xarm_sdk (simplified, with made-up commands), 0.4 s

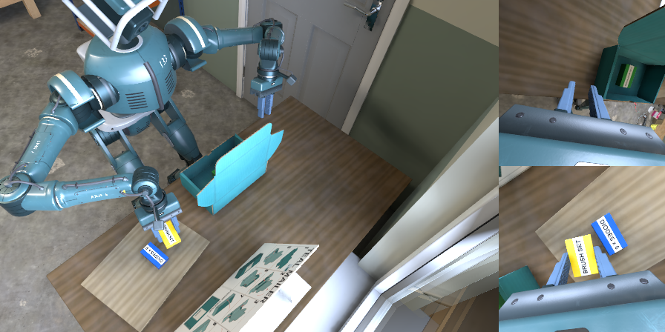R 489 -246 56, 28 -6 -96, -23 -97 -1, 44. L 403 243 140, 26 -26 -93, -1 -96 27, 26. Base. Camera 899 -397 986, -37 43 -82, 71 70 5
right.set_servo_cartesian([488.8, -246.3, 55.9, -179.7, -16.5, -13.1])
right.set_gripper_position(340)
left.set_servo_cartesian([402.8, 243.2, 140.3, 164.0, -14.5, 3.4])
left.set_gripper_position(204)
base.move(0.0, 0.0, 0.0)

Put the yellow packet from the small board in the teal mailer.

right.set_servo_cartesian([467.8, -212.2, 112.4, -180.0, -16.3, -9.7])
right.set_gripper_position(253)
left.set_servo_cartesian([402.7, 243.2, 141.0, 164.0, -14.5, 3.4])
